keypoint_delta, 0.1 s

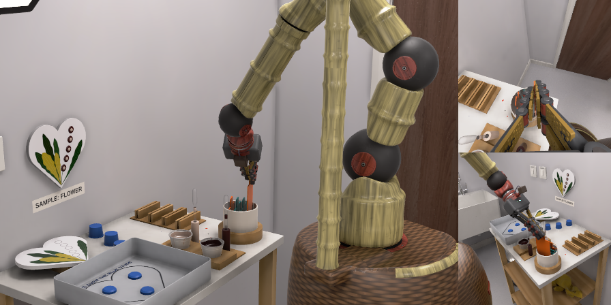R 58 600 1876, 15 71 68, 98 0 -21, 2. Camera 785, 0 28 96, 100 0 0

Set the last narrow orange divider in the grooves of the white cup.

R501527500504502499495502501
